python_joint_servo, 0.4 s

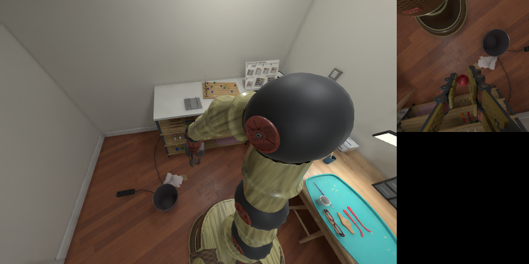R joints -19 16 -13 142 0 34 31, 402 128 1031, 1 0 -100, 21 98 0, 21. Torso joints 260. Base. Head -11 51. Camera 49 179 1746, 62 -12 -77, -19 -98 0
arm.servo_j([-0.327, 0.287, -0.227, 2.477, 0.003, 0.593, 0.534])
arm.gripper.move(0.021)
torso.move(0.260)
base.move(0.000, 0.000, 0.000)
head.move(-0.191, 0.882)

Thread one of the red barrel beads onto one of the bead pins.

arm.gripper.move(0.015)
base.move(0.061, -0.022, -0.003)
